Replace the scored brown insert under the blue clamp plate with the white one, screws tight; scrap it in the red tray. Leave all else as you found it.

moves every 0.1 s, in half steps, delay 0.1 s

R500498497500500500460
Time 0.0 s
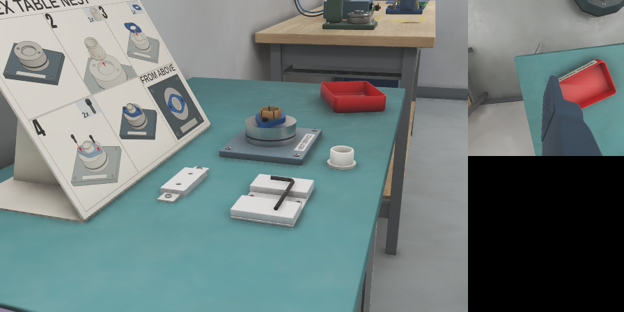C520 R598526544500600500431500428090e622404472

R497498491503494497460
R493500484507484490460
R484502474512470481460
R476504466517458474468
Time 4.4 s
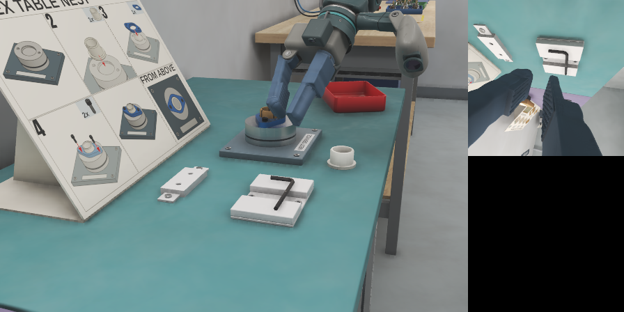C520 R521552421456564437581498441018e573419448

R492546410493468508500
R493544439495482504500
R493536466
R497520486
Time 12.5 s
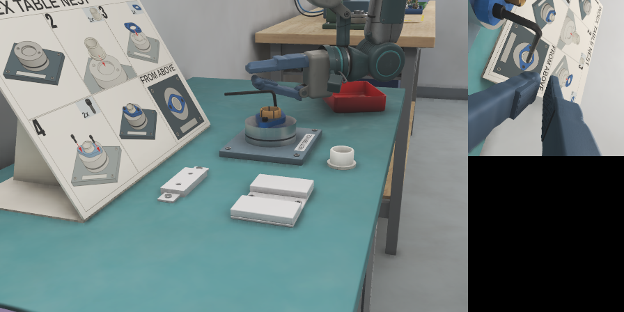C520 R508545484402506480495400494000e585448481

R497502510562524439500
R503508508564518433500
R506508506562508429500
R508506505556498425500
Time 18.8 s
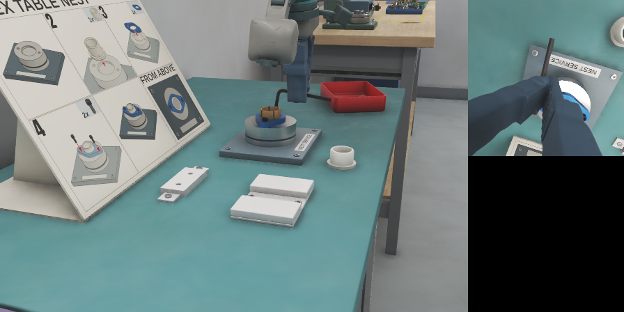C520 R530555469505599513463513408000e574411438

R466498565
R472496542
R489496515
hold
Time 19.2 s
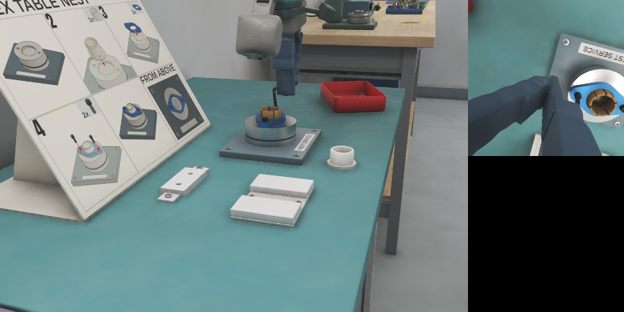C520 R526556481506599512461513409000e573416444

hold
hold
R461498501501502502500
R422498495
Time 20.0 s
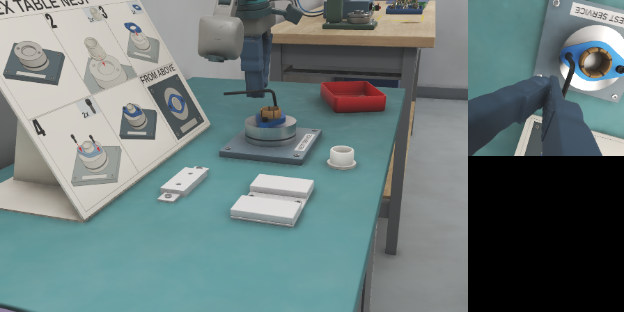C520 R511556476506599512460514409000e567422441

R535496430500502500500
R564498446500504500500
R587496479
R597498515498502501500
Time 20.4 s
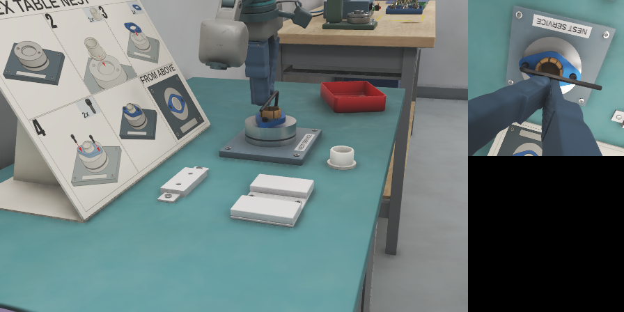C520 R516555463506599513458514410000e568416433

R578498546498502501500
R546498560
R508498569499504498500
R483498572
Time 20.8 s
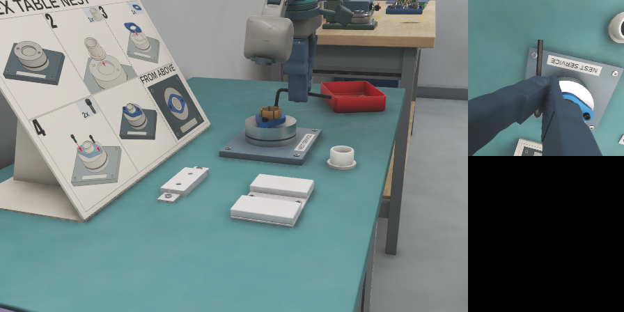C520 R531555469505599512457513411000e574411438

R452498563
R429496541502502499500
R415496499
R419496462503504501500
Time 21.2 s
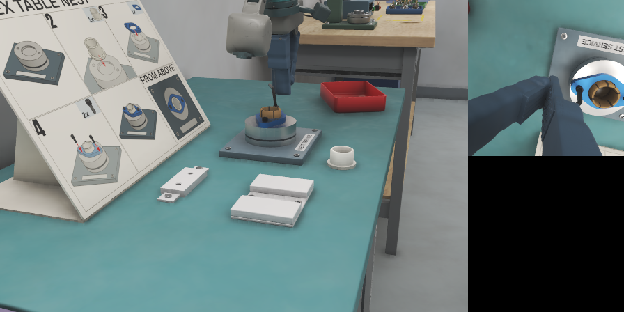C520 R522555482507599511455513412000e571418444

R444496441
R475496434501502502500
R512496428
R540496430499502503500
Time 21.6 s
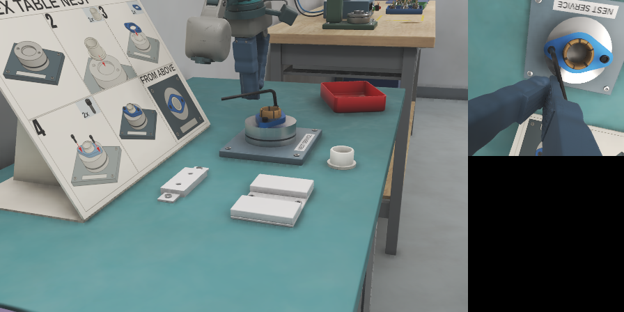C520 R510555472507599512453514413000e566421438

R571498449
R591498479498504501500
R589498518
R570496549499504498500
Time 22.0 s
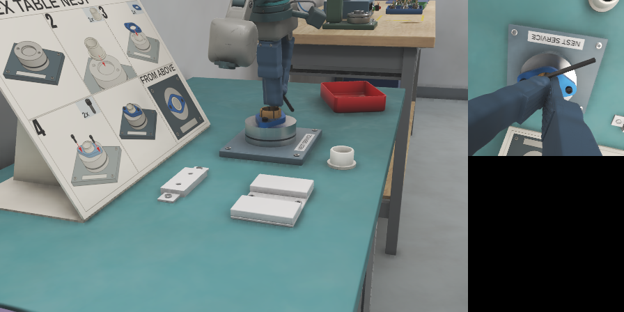C520 R522555462506599512452514414000e570414433

R539498567
R514498570
R490498563500502500500
R478496551
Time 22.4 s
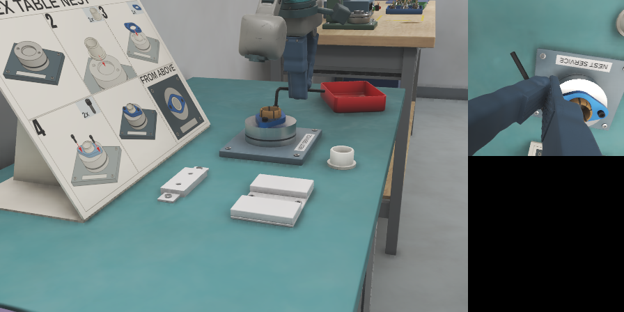C520 R530555473507599512450513414000e574412441

R473496534
R475496521
R484498509
hold
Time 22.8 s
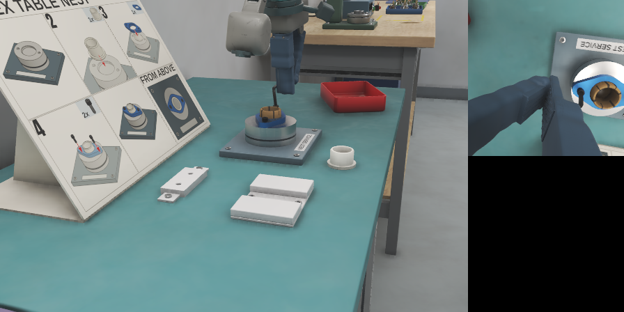C520 R525555481507599511450513415000e573416444

hold
hold
R502484499500504500500
R499470498500508500515
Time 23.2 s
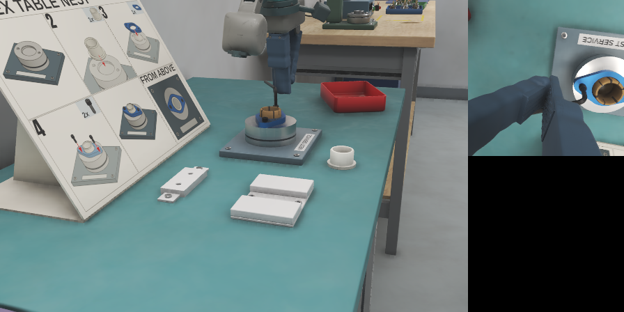C520 R524555482507599512450513415000e573417445

R495462496499520503500
R492468491497538507500
R487480487494558509500
R482492484493572511500
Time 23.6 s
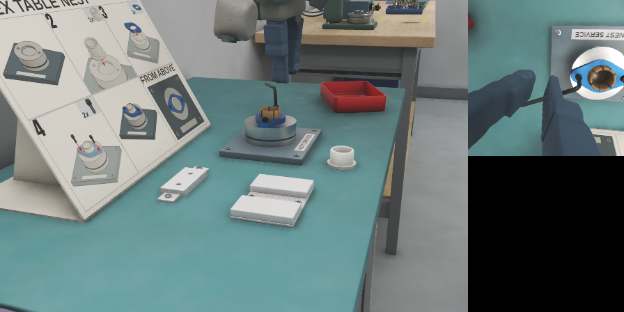C520 R523549481507599510437512423015e575414443

R479498482493576510500
R479500481494574511500
R484500484494562510500
R489500489494546509500
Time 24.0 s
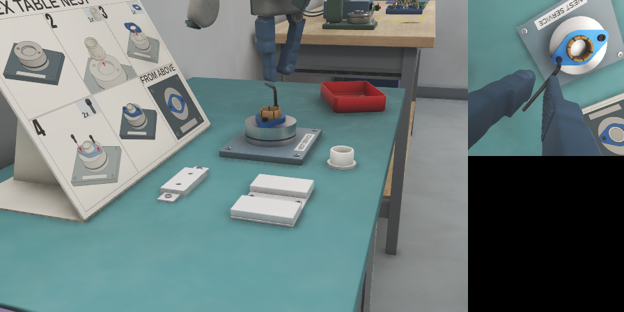C520 R519549477503600503407504464015e574414444

R495498495497524503500
R498498498500508502500
hold
hold
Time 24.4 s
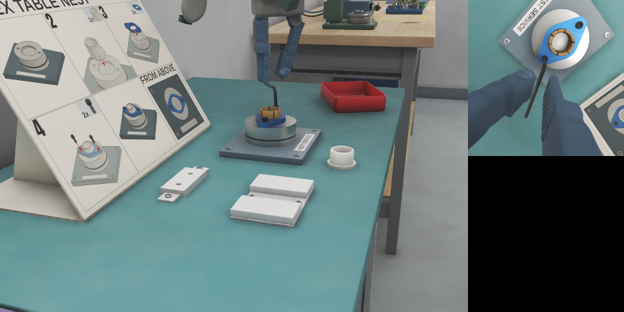C520 R517549476500600500401500485015e574415444

R504496501500500500500
hold
hold
R504506501500502500500
R506516503500506500500
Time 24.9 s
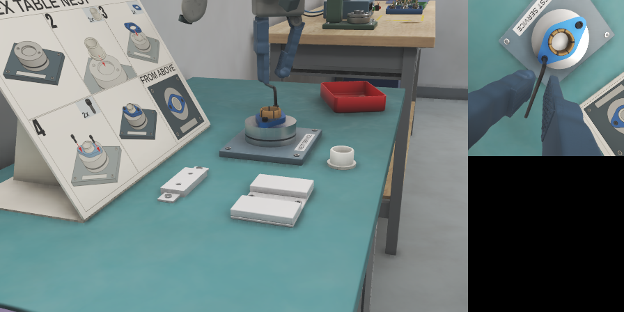C520 R517549476500600500401500485015e574414444

R507526505500508500500
R509530505500506500500
R510526503500504500500
R508518501
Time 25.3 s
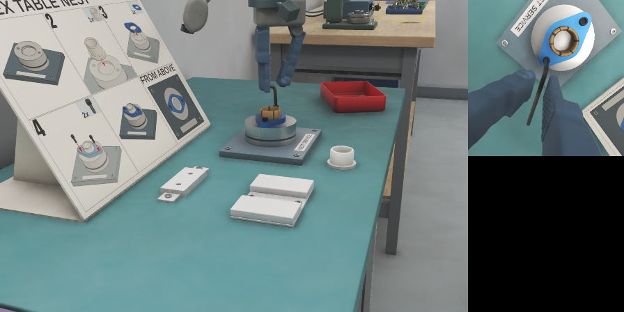C520 R518554477500600500401500489015e573417445

R506506501
R504500500
hold
R502498500500500500485
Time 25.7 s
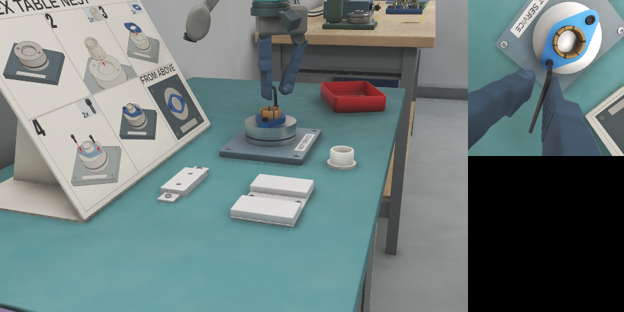C520 R518557477500600500401500490015e572419446

hold
hold
hold
hold
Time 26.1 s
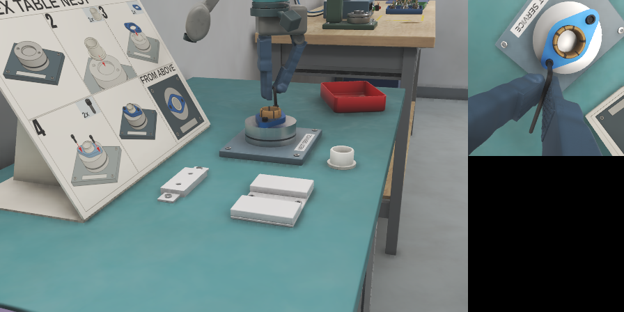C520 R518557477500600500401500490004e572419446

hold
R498496498502482502500
R494496495502460502500
R489496492504436503500
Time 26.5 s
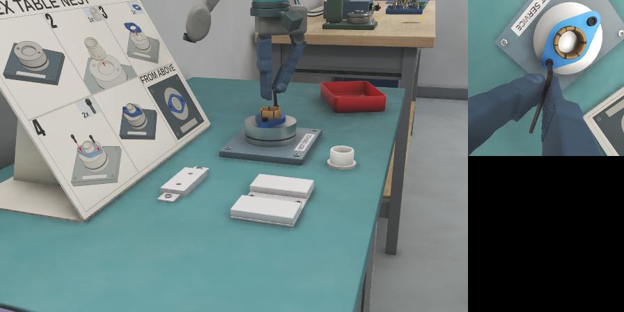C520 R518557477499600501402500482003e572419446

R488494489503422503500
R489494485502416505500
R491494483502414505500
R492494481501414506500
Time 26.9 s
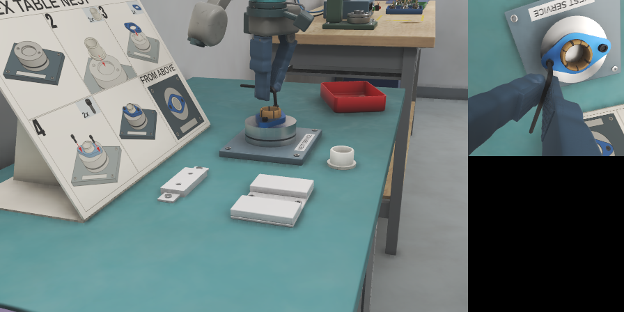C520 R515556475495600503431499428003e571418444

R495494480500414506500
R498494480499414506500
R501494479498414505500
R504494480497414505500
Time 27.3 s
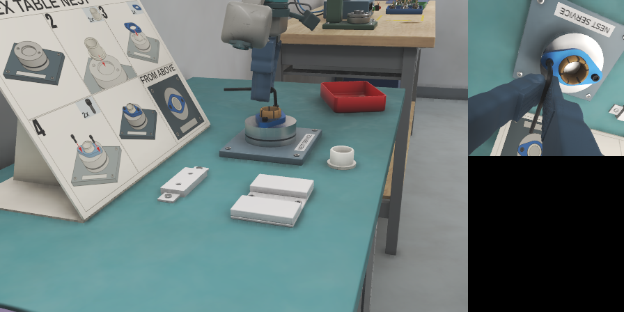C520 R514556471490600500478497403003e572416443

R507494481497414505500
R510496482494414504500
R511496483495416503500
R512498487495428503500
